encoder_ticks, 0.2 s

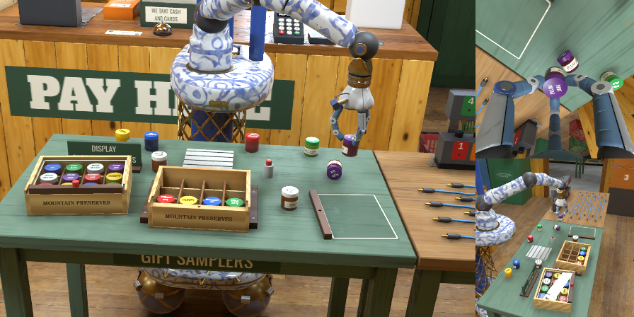R joints -21 61 45 69 -41 66 -127, 474 411 132, -2 1 -100, -97 -24 1, 37, tips 0 -27 146, 23 13 146, -23 13 146. Torso joints 590. Base. Camera 1962 109 760, -90 0 -43, -2 100 4
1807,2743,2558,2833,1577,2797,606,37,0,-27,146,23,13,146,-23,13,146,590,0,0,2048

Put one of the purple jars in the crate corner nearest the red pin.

1831,2712,2521,2861,1624,2778,783,22,0,-15,141,7,4,139,-8,5,139,590,0,0,2048
